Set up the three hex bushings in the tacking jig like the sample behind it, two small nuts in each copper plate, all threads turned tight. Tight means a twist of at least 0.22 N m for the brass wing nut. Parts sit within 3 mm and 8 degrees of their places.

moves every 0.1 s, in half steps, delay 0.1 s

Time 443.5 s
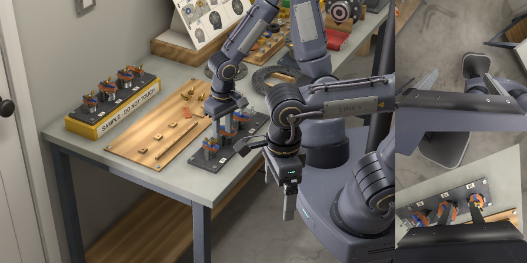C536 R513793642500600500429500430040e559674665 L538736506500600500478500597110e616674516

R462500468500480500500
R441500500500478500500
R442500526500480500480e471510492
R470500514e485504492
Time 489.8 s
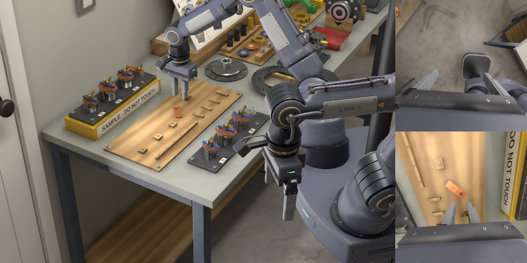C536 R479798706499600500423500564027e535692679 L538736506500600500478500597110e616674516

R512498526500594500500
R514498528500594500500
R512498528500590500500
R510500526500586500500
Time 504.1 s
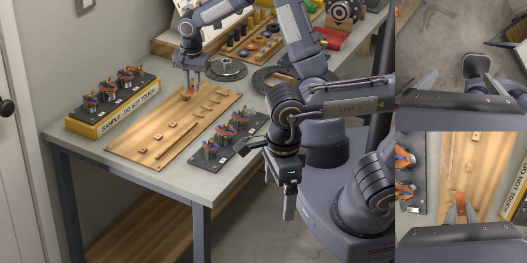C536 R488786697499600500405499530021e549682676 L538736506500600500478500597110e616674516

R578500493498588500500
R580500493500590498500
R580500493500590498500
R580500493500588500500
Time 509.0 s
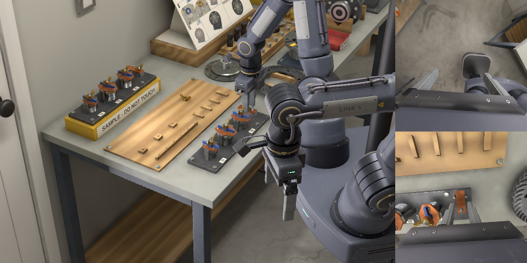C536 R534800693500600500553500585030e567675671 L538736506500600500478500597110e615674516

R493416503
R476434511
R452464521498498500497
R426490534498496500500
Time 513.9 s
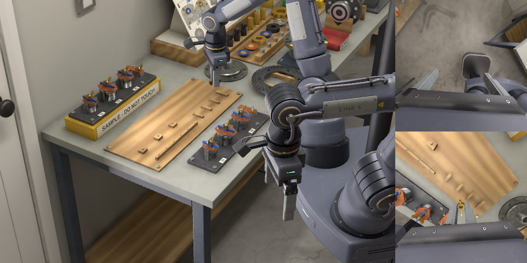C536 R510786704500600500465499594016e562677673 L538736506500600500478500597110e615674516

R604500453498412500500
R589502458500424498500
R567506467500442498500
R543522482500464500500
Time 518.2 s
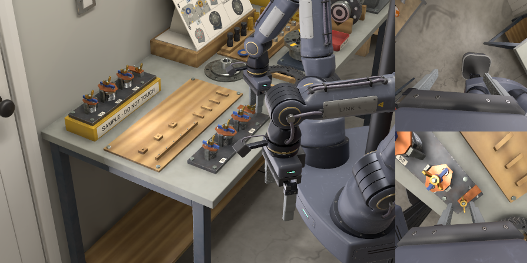C536 R541800690500600500463500593040e572673669 L538736506500600500478500597110e615674516

R519496454500478500500
R483500451498478500500
R453500465498480500500
R444500496500478500500
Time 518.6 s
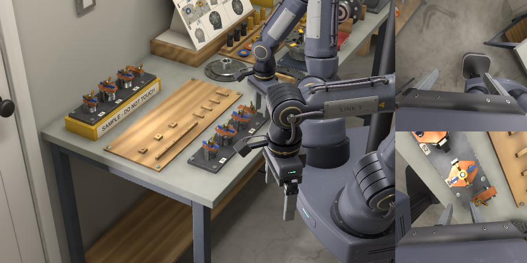C536 R543799681500600500448500586040e579672666 L538736506500600500478500597110e615674516

R457500528500478500500
R491500549500480500500
R522500560500480502500
R548500543500480502500
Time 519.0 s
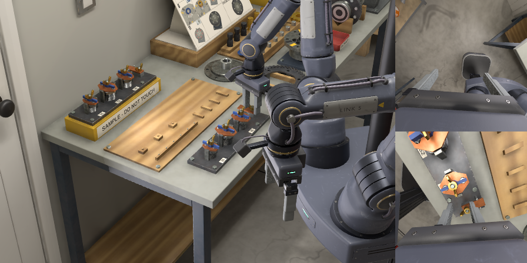C536 R537799688501600500435501576039e572673669 L538736506500600500478500597110e616674516

R562500521502478500500
R552500487502478500500
R528500458500480500500
R496500445500480498500
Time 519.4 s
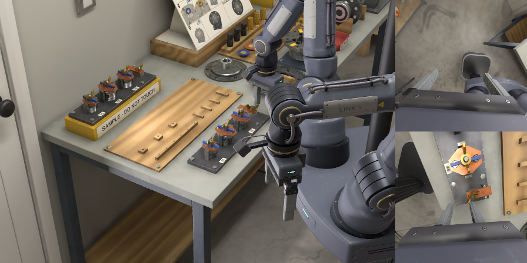C536 R547799689499600500424499565040e577672666 L538736506500600500478500597110e615674516

R467498451500480498500
R450500481498478500500
R453500517498478500500
R477500549500480500500
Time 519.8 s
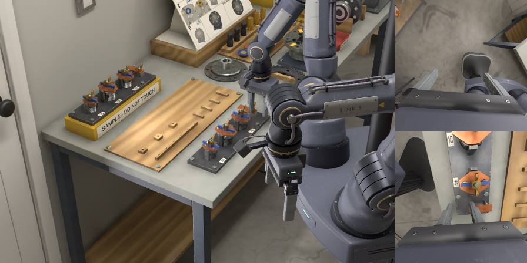C536 R540799683500600500415500552039e576672667 L538736506500600500478500597110e615674516

R505500565500480502500
R534500558500478502500
R554500534500478500500
R551500495502480500500
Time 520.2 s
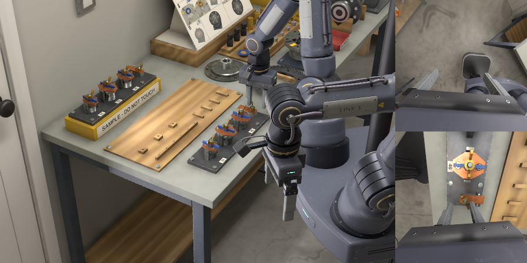C536 R542799694500600499407500538040e572673669 L538736506500600500478500597110e616674516

R538500463502480500500
R510500443500478500500
R482498445500478500500
R460498472500480498500
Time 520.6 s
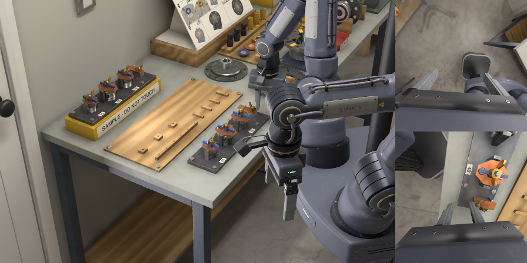C536 R547799687500600500403499523040e578672666 L538736506500600500478500597110e615674516

R450500507498480500500
R463502543498480500500
R486500565500478500500
R517500563500478502500
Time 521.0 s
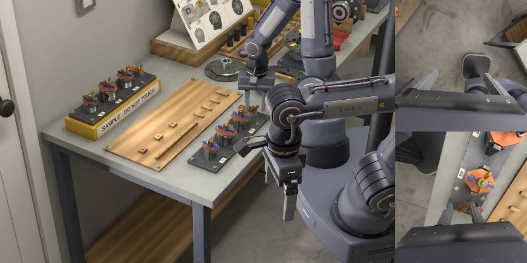C536 R539799690501600499400501507040e573673669 L538736506500600500478500597110e615674516

R542500545500480502500
R552500506502480500500
R545500470502480500500
R522498447500480500500
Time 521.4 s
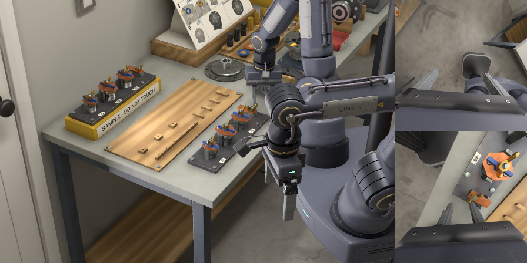C536 R546800696500600500400500492040e573673668 L538736506500600500478500597110e615674516

R494498443500478498500
R467500463500478498500
R450500497500480500500
R453500533498480502500
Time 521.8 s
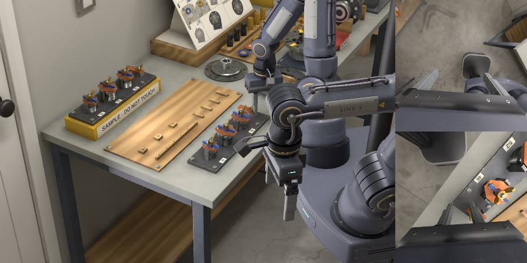C536 R544800687501600500403501476039e576672667 L538736506500600500478500597110e615674516

R466500554500480502480
R482500528500488502500
R494502489500496500500
R501500480
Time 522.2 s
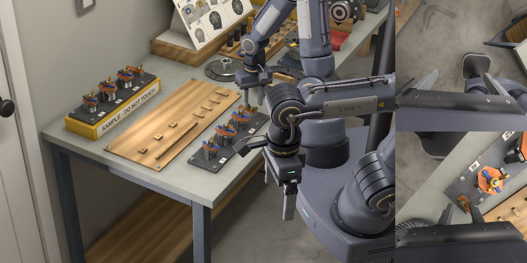C536 R537800694500600500406500465040e570674670 L538736506500600500478500597110e616674516

hold
R502500498
hold
hold
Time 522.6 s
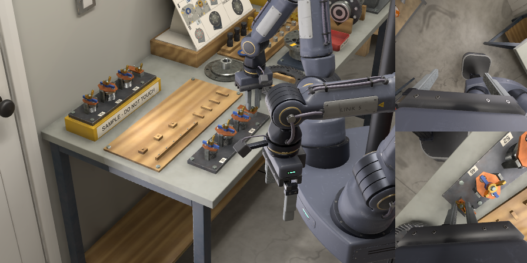C536 R537800691500600500406500465019e571674670 L538736506500600500478500597110e615674516

hold
R500500500500544500500
R500502500500588500500
R500502500500604502497
R500502500500606500496
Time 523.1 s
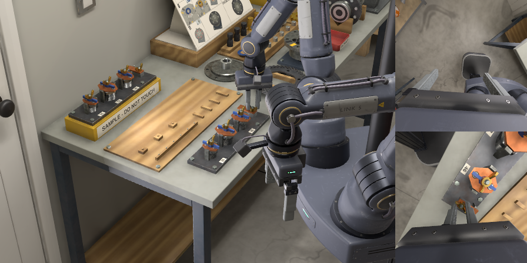C536 R537800691500600500400500496020e570674670 L538736506500600500478500597110e615674516

R502502500500606500509
R502502500500602500500
R502500500500586500500
R502500500500568500500
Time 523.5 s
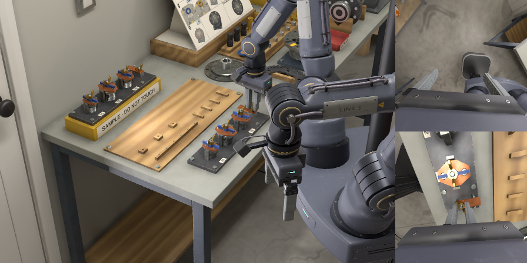C536 R537801691500600500427500568016e570674670 L538736506500600500478500597110e615674516

R502500498500552500500
R502500498500542500500
R502500500500536500500
R502500500500530500500
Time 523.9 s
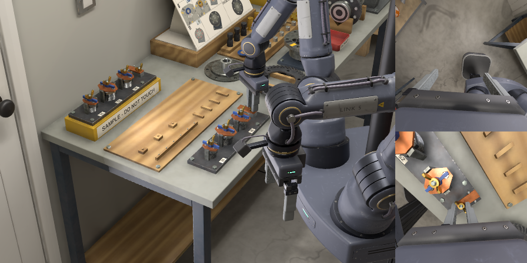C536 R537801691500600500460500592021e570674670 L538736506500600500478500597110e615674516

R502500500500518500500
hold
hold
R502498500500474500507
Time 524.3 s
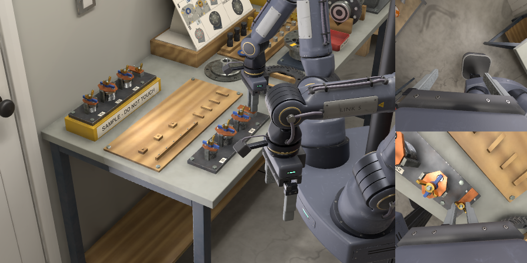C536 R537801691500600500472500596021e570674670 L538736506500600500478500597110e615674516

R502494500500448500500
R502478498500460500500
R502458500
R500430500
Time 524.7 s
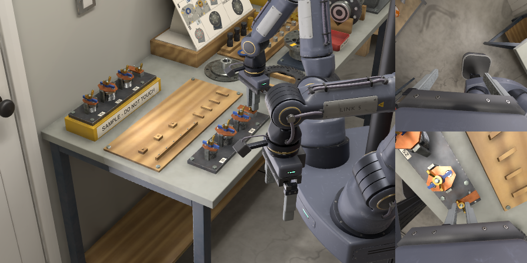C536 R537799691500600500449500586019e572674669 L538736506500600500478500597110e615674516

R502408500500504500500e581488457
R508402503500522500500
R513410506498544500540
R517428507498564500540
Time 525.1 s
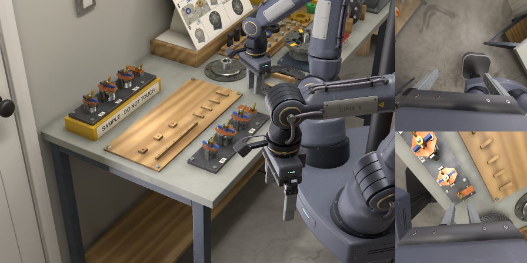C536 R538781692500600501453499588028e588671661 L538736506500600500478500597110e615673516

R521448509500578500538
R523458509500586500500
R521462509498582500500
R519468509498572500500
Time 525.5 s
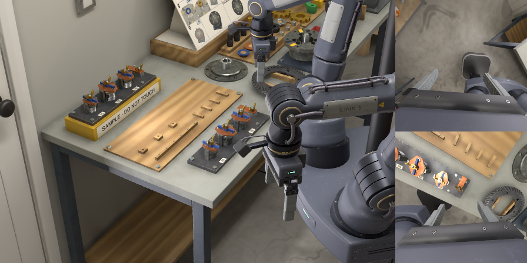C536 R542768693500600500506500600080e597671653 L538736506500600500478500597110e615673516

R515474508500556500500
R511482506500540500500
R506490503500524500500
R504494501500512500500
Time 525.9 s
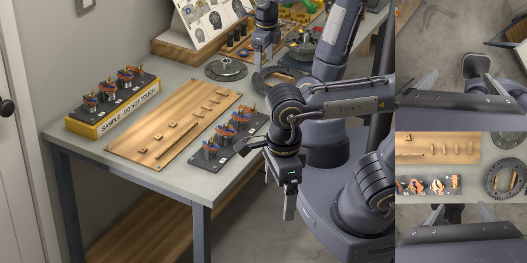C536 R545762695499600500548500588080e598671648 L538736506500600500478500597110e615673516

hold
hold
R500500500500500500500
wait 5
R500500502
hold
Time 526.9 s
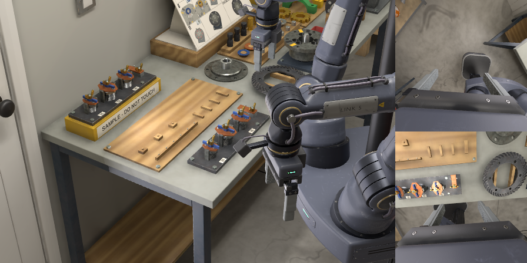C536 R545762695500600500553500585080e598671647 L538736506500600500478500597110e615673516

hold
hold
hold
hold
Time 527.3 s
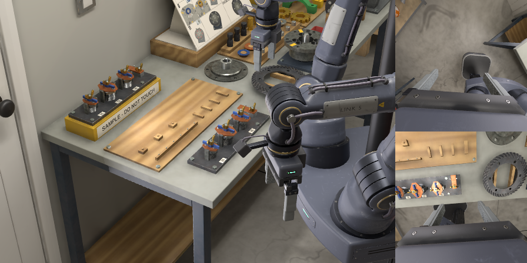C536 R545762695500600500553500585080e598671647 L538736506500600500478500597110e615673516

hold
hold
hold
hold
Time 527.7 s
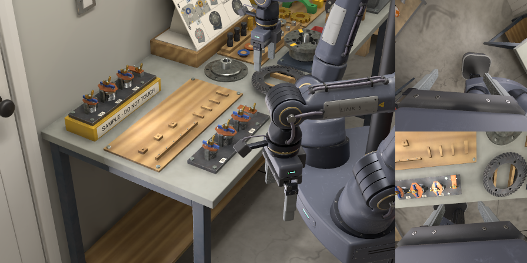C536 R545762695500600500553500585080e598671647 L538736506500600500478500597110e615673516

done
